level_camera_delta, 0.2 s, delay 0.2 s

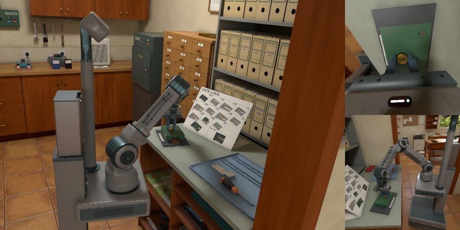R 35 683 1619, 0 100 0, 97 0 25, 27. Base. Camera 750, 2 35 94, 100 -7 0

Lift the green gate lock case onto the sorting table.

R504463488500500500490 B500500500
